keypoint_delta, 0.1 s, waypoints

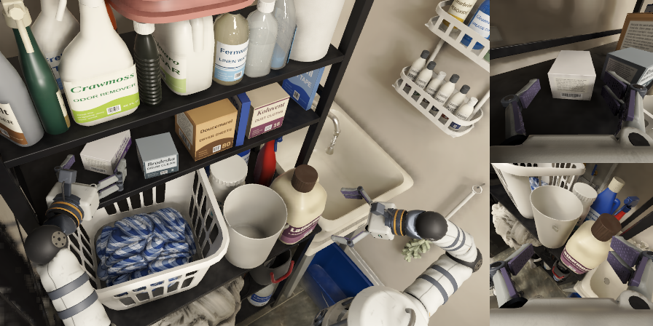R 360 858 537, -74 55 40, 29 -28 92, 120. L -243 706 535, 11 21 97, 99 0 -11, 104. Camera 1989, 10 78 62, 99 -12 0

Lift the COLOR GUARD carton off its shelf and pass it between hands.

L507502520498496502497495499
